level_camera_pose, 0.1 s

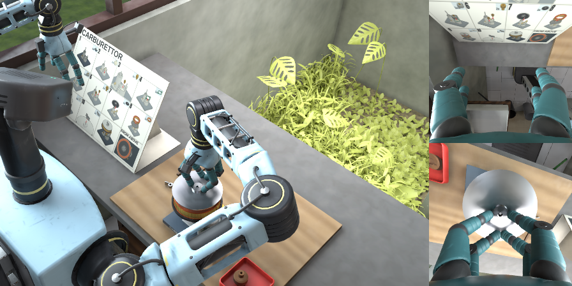R 4 888 794, -2 100 -1, -89 -1 46, 22, tips 19 -19 130, 19 19 131, -19 7 127, -19 -6 127. L -393 780 1078, 0 100 0, 73 0 -69, 112, tips 19 66 131, 19 -66 131, -19 -66 131, -19 66 131. Base. Camera 1054, 3 69 72, 100 -4 0
R501722448498600499411499546022t500500500i500500500m500500500r500500500 L402695519500600500573500431112t500500500i500500500m500500500r500500500 B500500500

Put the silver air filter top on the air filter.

R501725448498600499411499546007t500510497i500483494m500496498r500504498
